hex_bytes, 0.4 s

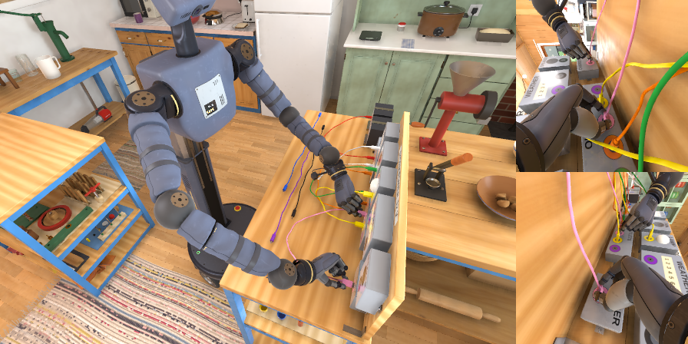R 193 777 319, 72 60 -35, 44 0 90, 2, tips 16 34 124, 16 59 125, 7 44 64, -10 41 57, -22 41 52. L 303 771 559, 71 61 -36, 40 7 91, 4, tips 17 -33 124, 17 -58 126, 7 -45 63, -10 -43 56, -22 -41 51. Base. Camera 1691, -5 70 71, 100 7 0

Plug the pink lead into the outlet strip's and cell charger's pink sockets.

7DF7F880F7D98587CEFFF8008008008008008008008008007FB80E7F47FD80D7F7800800800800800800FFF800800800800800800800800800800800800800800800800800800
